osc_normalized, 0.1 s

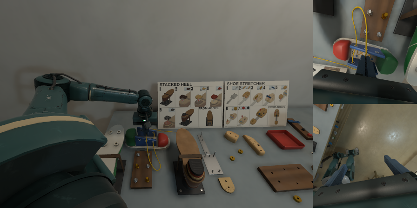R 269 -399 400, 0 0 -100, 0 -100 0, 110. L 380 398 105, -1 0 -100, -67 74 0, 3. Base. Head 43 34. Camera 95 60 587, 60 56 -56, 68 -73 0

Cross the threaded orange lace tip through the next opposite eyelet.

[0.000, 0.000, 0.000, 0.000, 0.000, 0.000, -1.00, -0.002, -0.004, 0.000, 0.007, -0.004, -0.004, 0.99, 0.000, 0.000, 0.000, 0.000, 0.000]
